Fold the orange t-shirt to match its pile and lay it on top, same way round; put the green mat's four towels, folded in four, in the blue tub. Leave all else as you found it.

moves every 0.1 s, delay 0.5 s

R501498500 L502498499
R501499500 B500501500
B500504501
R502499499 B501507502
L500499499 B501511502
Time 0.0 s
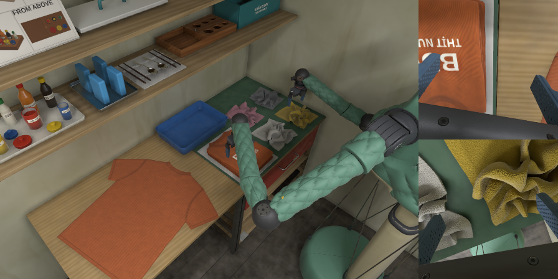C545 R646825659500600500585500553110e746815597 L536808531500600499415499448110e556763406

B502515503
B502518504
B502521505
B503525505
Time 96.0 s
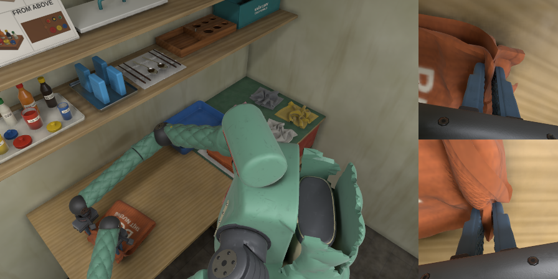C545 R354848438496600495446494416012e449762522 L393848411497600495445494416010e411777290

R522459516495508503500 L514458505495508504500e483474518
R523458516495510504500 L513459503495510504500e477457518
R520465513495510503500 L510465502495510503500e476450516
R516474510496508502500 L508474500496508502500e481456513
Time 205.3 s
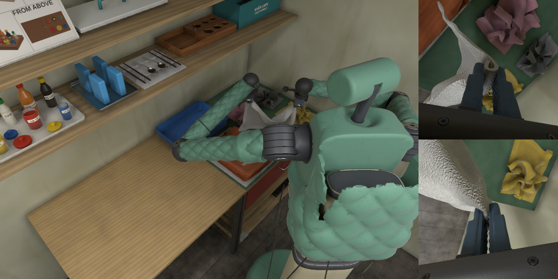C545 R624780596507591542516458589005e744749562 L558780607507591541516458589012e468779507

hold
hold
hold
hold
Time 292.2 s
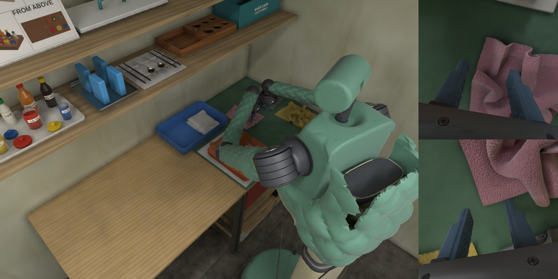C545 R594849665497600503429496571039e696776586 L565842636497600503432496573040e522794514

R499509499 L499516498
R499506499 L500510498
R500503498 L500505499
R500500498 L500502499
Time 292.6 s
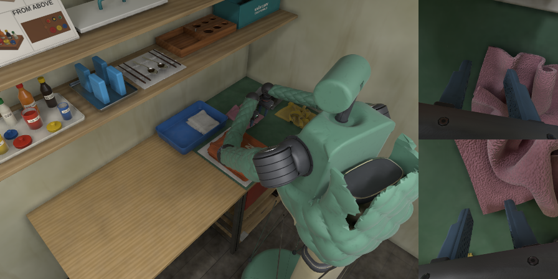C545 R594855665496600504429495571039e695778585 L566853635497600504433495574040e525797513

hold
hold
hold
R499498499
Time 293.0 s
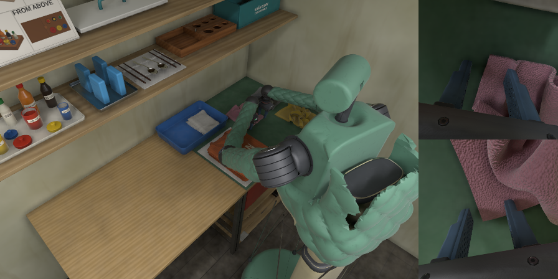C545 R594859665496600504429495571039e694779584 L566858636497600504433495574040e526798512

R498498498
hold
hold
hold
L499499497498500499504
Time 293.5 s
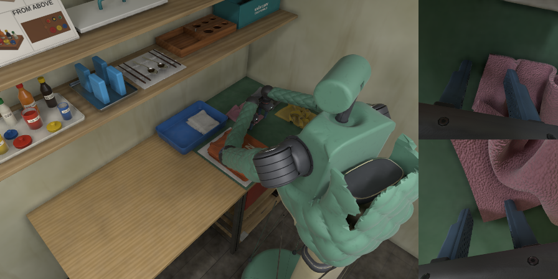C545 R594859665496600504429495571039e694780584 L566859636496600505433494574040e526798512

L498497498498500499514
L497495499498500498500
R500498499 L496494500497500498500
R500498499 L495495502
R500499499 L495498504499500499504
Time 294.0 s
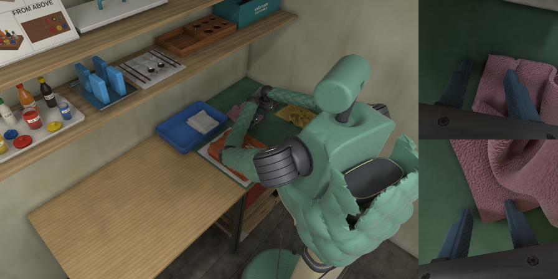C545 R594859665496600504429495571039e693780584 L566858636496600505433494574040e526797513

L496502502
L498504500
R500498499 L499505499
L500504499
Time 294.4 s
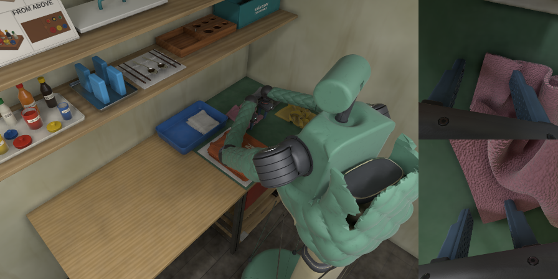C545 R594859665496600504429495571039e694780584 L564857636498600501433498574054e526796514

hold
hold
hold
R500500499
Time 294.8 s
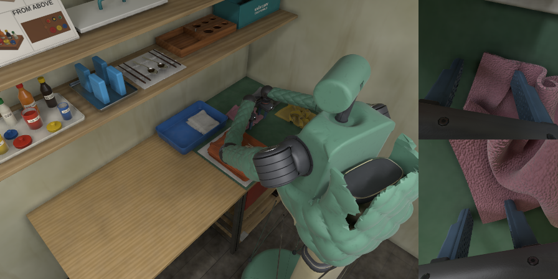C545 R594860665496600504429495571039e694780584 L563859637499600500433499574058e527795515

L500500498
R500501499 L500501498
R500501499
R500501499 L500500498
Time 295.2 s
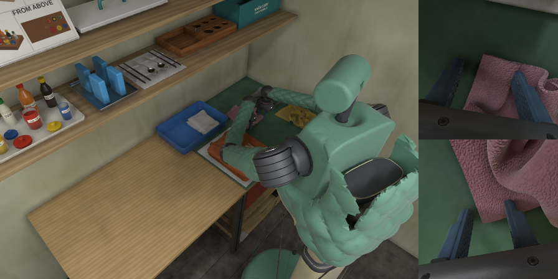C545 R594860665496600504429495571039e693780584 L563860638499600501433499574058e527795515

R500500499
R500501499
R500501499
hold
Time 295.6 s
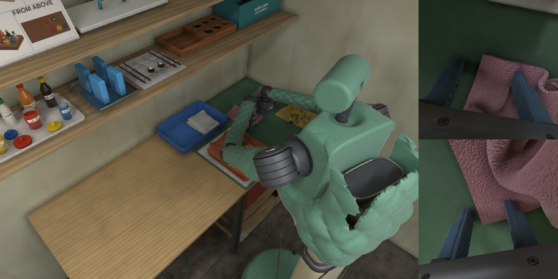C545 R594861665496600504429495571039e693780584 L563860638499600501433498574058e527795515

hold
L499501499502500501500
R500501499 L498501500505500504500
L498501499505500505500
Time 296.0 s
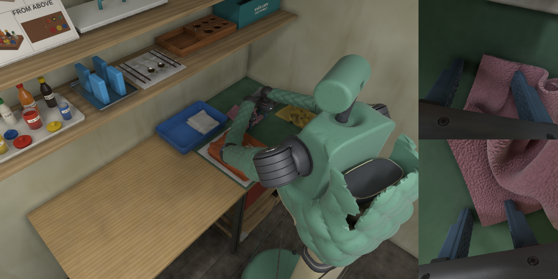C545 R594861665496600504429494571039e693780584 L563860638499600501433498574058e527795515

hold
R500501499500499499500
L499500499
R500501499500500499497 L499501499500500500494
hold
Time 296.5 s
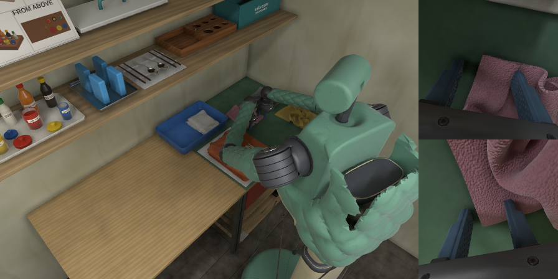C545 R594861665496600504429494570039e693781584 L563860638495600506433492574058e526797513

hold
hold
R500501498500500500496 L500500498499500500493
R499502499 L499501499
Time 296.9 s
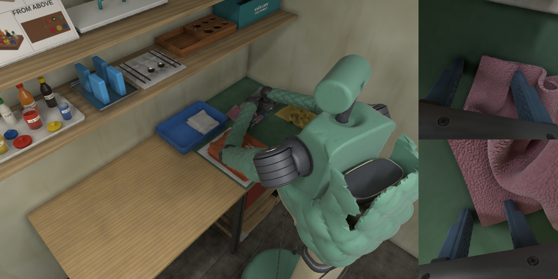C545 R594861665496600504429494570039e693780584 L562860638493600507433491574058e526797513

R499501499500500499495 L499501500500500500493
R499501499 L498500501
R499501499499500500495 L498501500499500499493
R499501500 L497501501
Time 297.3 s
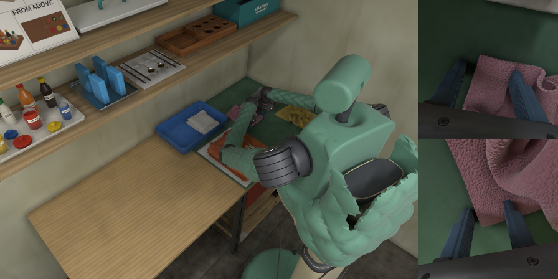C545 R594861665496600504429494570032e692780584 L562860638493599507433490574046e526796514

R499502500500500499496 L498501501500500499493
R498501500500500499500 L497501501500500500500
R499501500500500499496 L497501500500500500494
R498501501500500500500 L497501501
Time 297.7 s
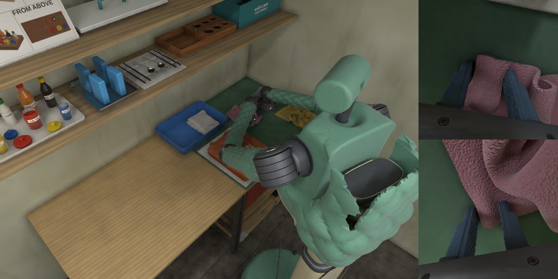C545 R593861666496600505429494570023e692780584 L561860639492599507433490574033e526796514

R499501500500500500497 L497501501500500500492
R498501501 L497501501
R498501501500500499497 L497501501499500499494
R498501501 L496501502
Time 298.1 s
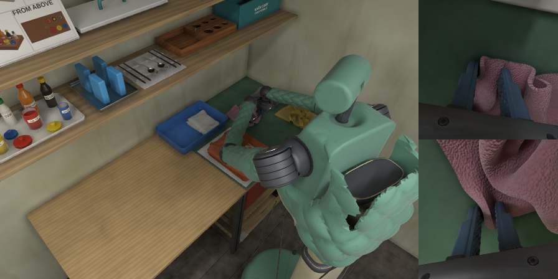C545 R593861666496600504429494570014e690780585 L561860640493600507433490574020e527795515

R498501501500500500495 L496502501500500500495
R498501501 L496502501
R498500501 L497502500
hold
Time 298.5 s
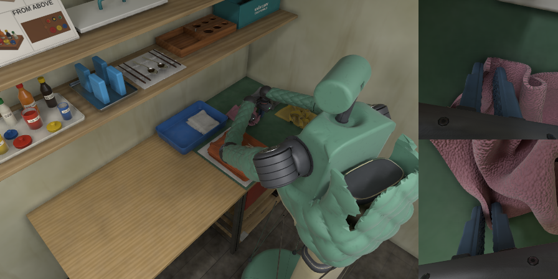C545 R592861667496600504429494570010e690780585 L560860641493599507433490574014e527794516

R498500501 L497502499
L497501499
hold
hold
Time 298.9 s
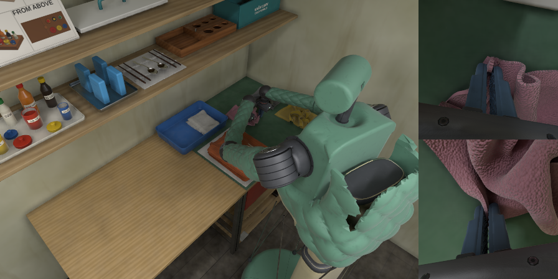C545 R592861667496600504429495570004e689780585 L559860642493600507433491574006e527793517

hold
R499496499 L498498498
R499491499 L498493497
R500482499 L500486496
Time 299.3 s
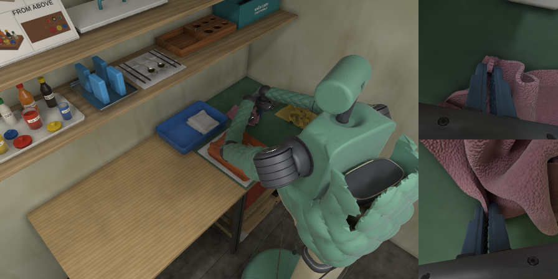C545 R591861668496600503429495570004e688780585 L559859642493600506433491574006e527793517

R502473497501500500500 L502479494
R505469496502500502500 L504475491502500501500
R507468496504501504500 L505474489503500503500
R508467497505501505500 L504474488503500503500
R509467498504501505500 L504475489503500503500
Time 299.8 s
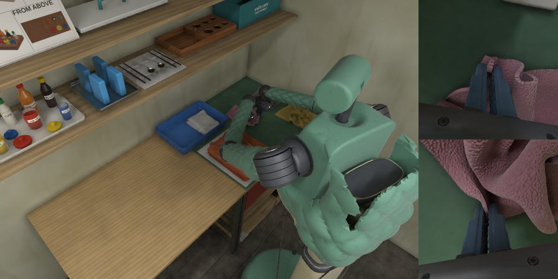C545 R591860668496600504429495570004e689780585 L559859642493600506433491574006e526793517

R507474499503501504500 L503481491502500502500
R505482499 L501487493501500502500
R501491499501500501500 L499493496501500501500
R500495499
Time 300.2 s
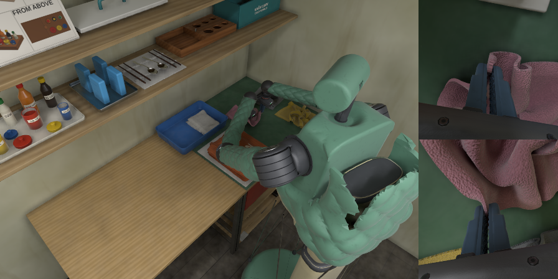C545 R593847667493599508430489570004e699776585 L560848639490599509434487574006e521795513

L500499498
hold
hold
hold
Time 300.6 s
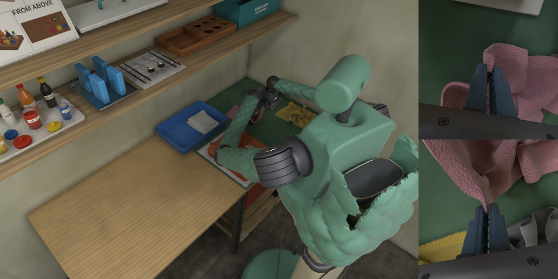C545 R596838667488599512431483571004e704774585 L561842636488599512434483573006e519796512

hold
R500499498
hold
hold
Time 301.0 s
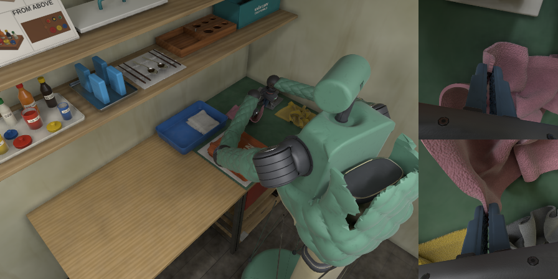C545 R596837667488599512431483570004e705773585 L561841636488598512434483573006e519796511

hold
R500495498501503501500 L500495498501500500500
R501492498502505501500 L500491497
R502487497502503502500 L500485496502500501500
R503482497503501503500 L501480495503500502500
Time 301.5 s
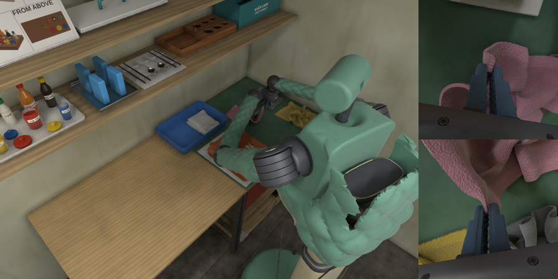C545 R597837667488599512431483570004e705773584 L561841636488598512434483573006e519796511

R506476496503501503500 L502473493504501503500
R507470495504500504500 L502467492504501504500
R507463495505500505500 L501459491505500505500
R507460495506501506500 L502454491506500506500
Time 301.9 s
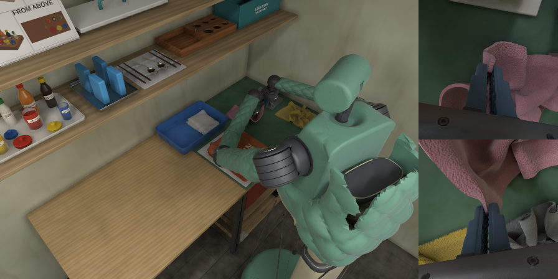C545 R597836667488598514434481573004e706773584 L562839635488598513434482573006e518796511

R507459494507501506500 L502453490507500506500
R507457494507500506500 L502452491507500506500
R507457493507500506500 L502452491507501507500
R507457493507501507500 L502452492507501507500e491482512
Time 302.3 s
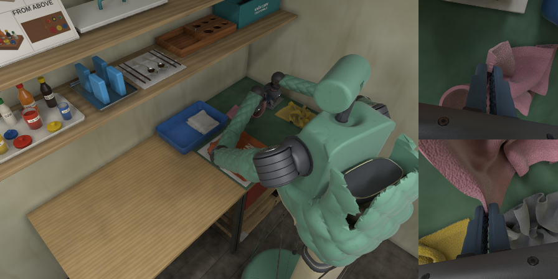C545 R599825665483597520436474572004e713771583 L562827633483597519436474572006e515796510

R507458493507502507500e518487496 L502453492507502507500
R507456493508502507500 L501451493507502507500
R507456492508502507500 L501453493508502506500
R506457491508503507500 L500455493508503506500
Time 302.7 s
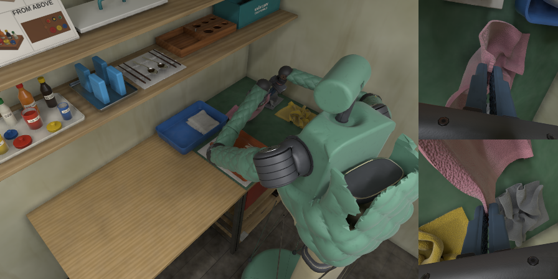C545 R603807663475592529439461569004e723765581 L564807629475592529439461569005e510792511

R506453491508503507500 L500454494508503507500
R504453491508503507500 L499454495508503507500
R503453492508503506500 L498453495508503506500
R501454491508503506500 L496454494507503506500
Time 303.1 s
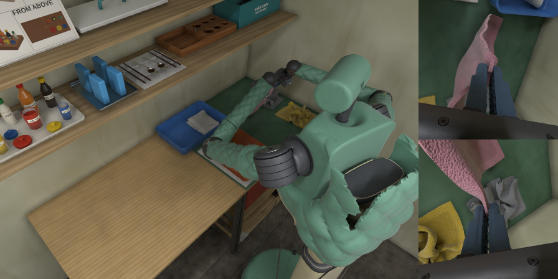C545 R606788660466585541446447565004e735757577 L564785626466585541446447565005e504784515

R499454489508503506500 L494453492507503506500
R497454487507503505500 L493455490507503505500
R496458487507502504500 L492459490507502505500
R495463488506502504500 L492463492506502504500
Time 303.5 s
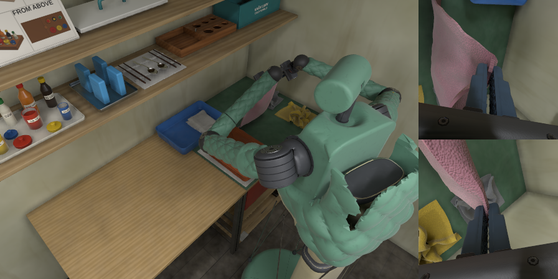C545 R608771657461577551454436561004e741752575 L564768624461577551453436561005e500777518

R496471491504502504500 L494471493505502503500
R496477493503501503500 L495477494504501502500
R497484494503501501500 L496484496502501502500
R498490496502501501500 L497490497
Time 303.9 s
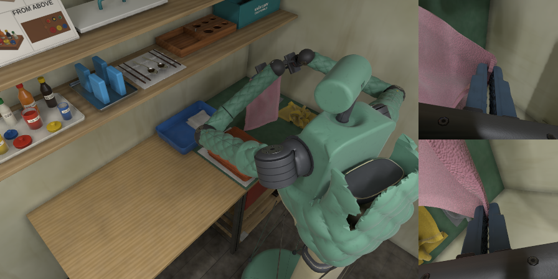C545 R608750653458567562462425555004e744747575 L562747621458567561462426555005e494767521

R499495497 L498495497501500501500
hold
L500498498
hold
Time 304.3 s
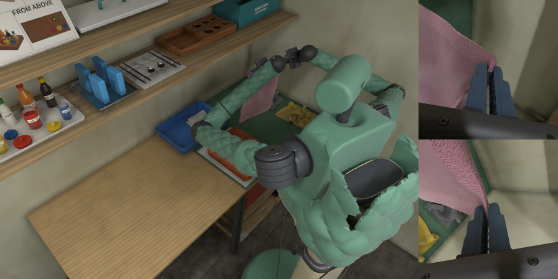C545 R606740650457562566466421552004e743746576 L560737619457562565466422552005e490762522

hold
hold
hold
hold
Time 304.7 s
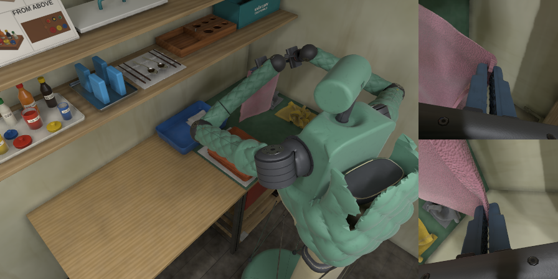C545 R606739650457561566467421552004e743746576 L559737619456561566466421551005e490762521

hold
hold
hold
hold
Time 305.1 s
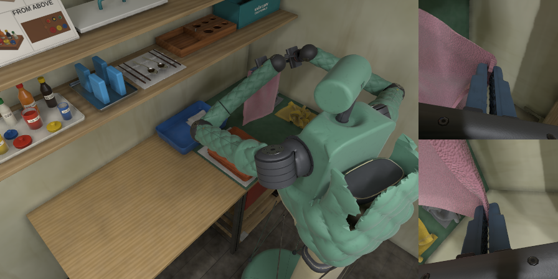C545 R606739650457561566467421552004e743746576 L559737619456561566466421551005e490762522

hold
hold
hold
hold
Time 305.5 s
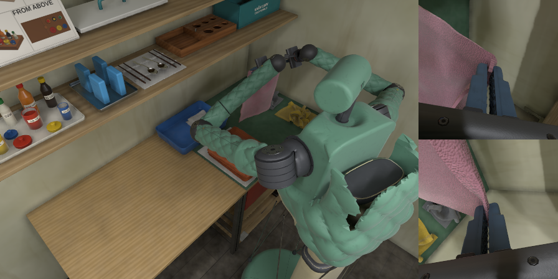C545 R606739650457561566467421552004e743746576 L559737619456561566466421551005e490762522

hold
hold
hold
hold
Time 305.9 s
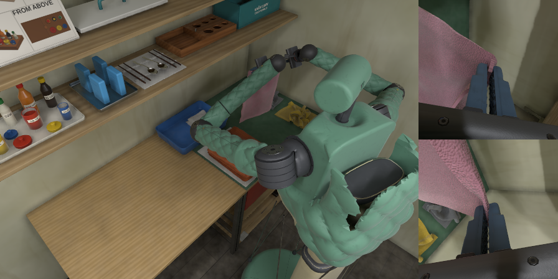C545 R606739650457561566467421552004e743746576 L559737619456561566466421551005e490762522

hold
hold
hold
hold
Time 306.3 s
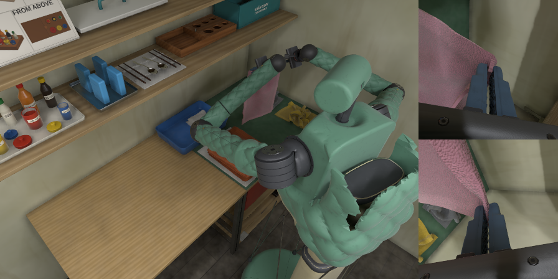C545 R606739650457561566467421552004e743746576 L559737619456561566466421551005e490762522

hold
hold
hold
hold
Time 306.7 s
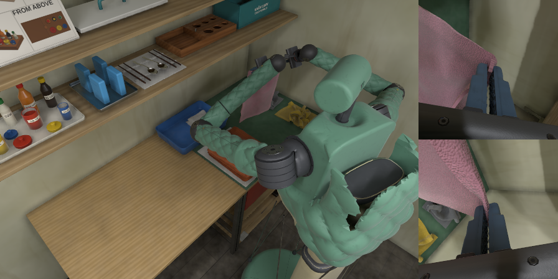C545 R606739650457561566467421552004e743746576 L559737619456561566466421551005e490762522

hold
hold
hold
hold
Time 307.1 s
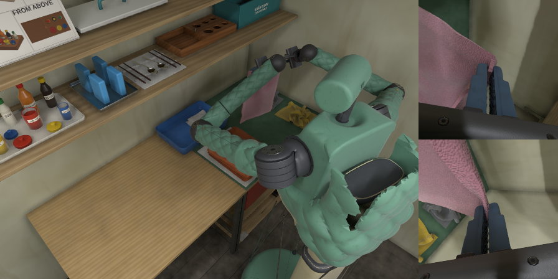C545 R606739650457561566467421552004e743746576 L559737619456561566466421551005e490762522

hold
hold
hold
hold
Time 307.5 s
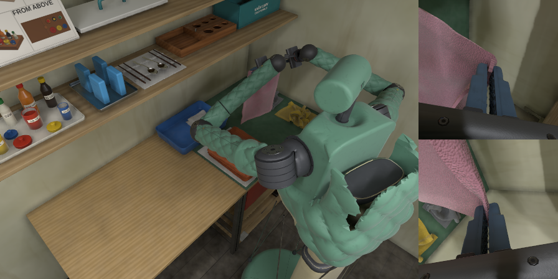C545 R606739650457561566467421552004e743746576 L559737619456561566466421551005e490762522

hold
hold
hold
hold
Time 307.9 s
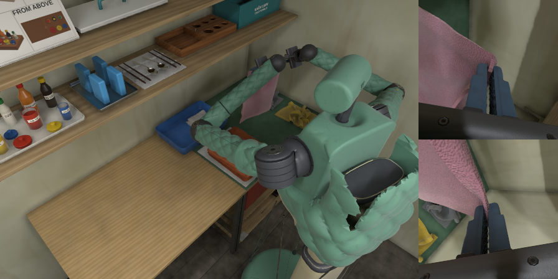C545 R606739650457561566467421552004e743746576 L559737619456561566466421551005e490762522

hold
hold
hold
R501498499 L498498497
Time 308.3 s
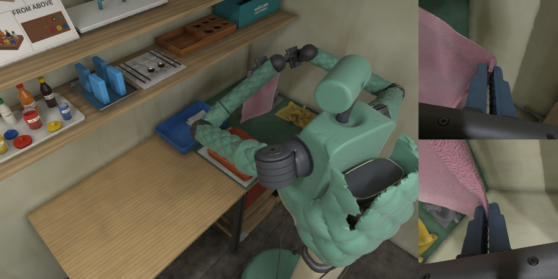C545 R606739650457561566467421552004e743746576 L559737619456561566466421551005e490762522

R503498501 L496498496
R504497501 L495498495
R503497501 L496498495
R503498501 L496499496
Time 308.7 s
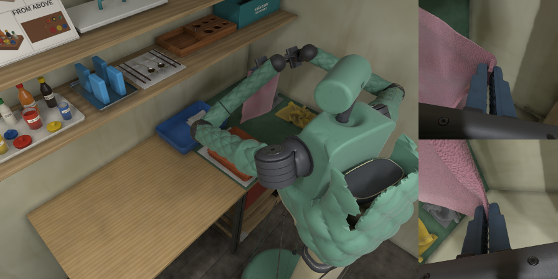C545 R606739650457561566467421552004e743746576 L559737619456561566466421551005e490762522

R504498501 L496499496
R504498501 L495498496
R499498498 L500498499
hold
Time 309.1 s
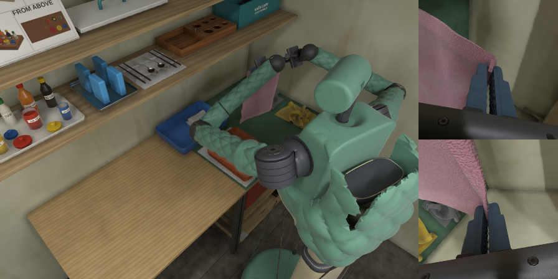C545 R607739650457561566467421552004e744745576 L558736618457561566466421551005e489762521

hold
hold
hold
hold
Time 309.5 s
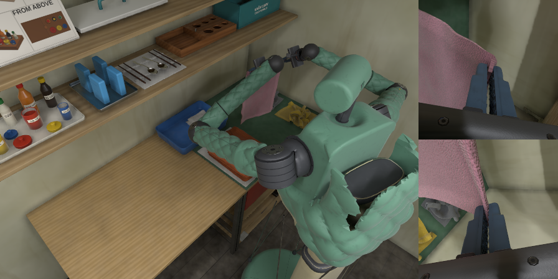C545 R608739651456561566467421552004e745745575 L557736618457561566466421551005e488762520

hold
hold
hold
hold
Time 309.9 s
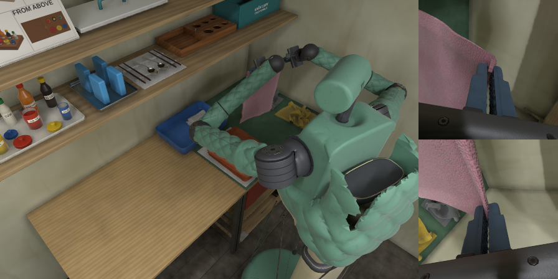C545 R608739651457561566467421552004e745745575 L557737618457561566466421551005e488762520

R496498495 L496499495
R492498491501500499500 L492499491500501500500
R485498486 L485500486
R478499480 L478500481
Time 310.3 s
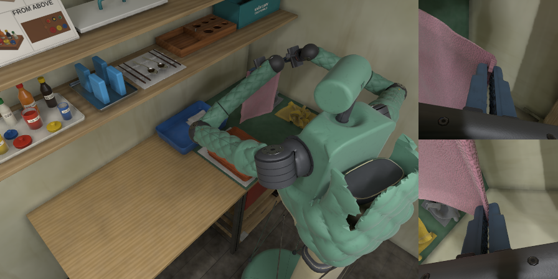C545 R608739651457561566467421552004e745745575 L557737618457561566466421551005e488762520

R470500472500501500500 L470501475500501500500
R465500467500502500500 L464501471
R461500464 L461502467500501500500
R460501462500502500500 L459502465501502501500
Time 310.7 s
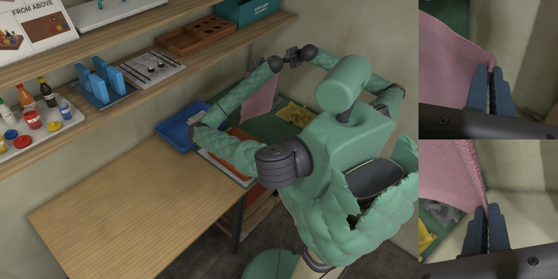C545 R606739649457561566466421551004e743745576 L555737616457562566467421552005e487763519

R461500461 L460502465
R462500461501502500500 L462502465500502500500
R464499460501502500500 L463501464
R465500460500502500500 L463501463500502500500
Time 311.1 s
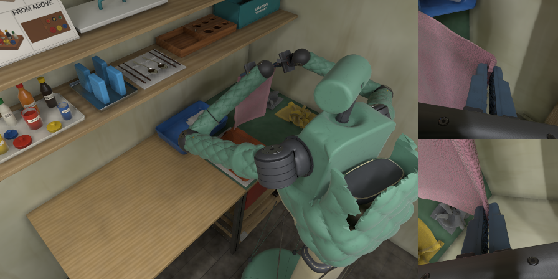C545 R593740638458562567467421552004e732752581 L542738606458562567467421552005e476766509

R465500460499502500500 L463501464500502500500
R464500459499503500500 L462501464499502500500
R465499458500503500500 L463501464499503500500
R467499460500503499500 L464501465499503500500
